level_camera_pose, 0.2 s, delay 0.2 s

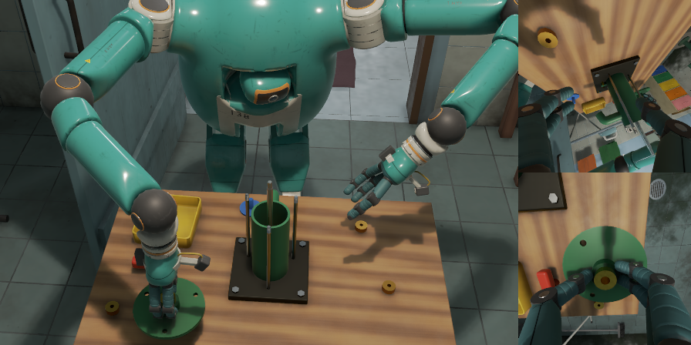R -172 967 716, 0 100 1, -8 1 -100, 30, tips 0 -25 144, 12 22 146, -12 24 147. L 187 915 914, -71 69 -18, -13 -38 -92, 89, tips 0 54 146, 12 -52 147, -12 -52 147. Base. Camera 1049, 0 67 74, 100 1 0
R457742429500600501492501400030t500500500i500500500m500500500 L547729478429569482487462408089t500500500i500500500m500500500 B500500500

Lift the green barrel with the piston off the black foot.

R456752428500600500492500400015t500535483i500474489m500469486 L544723474409535476521487403088t500500499
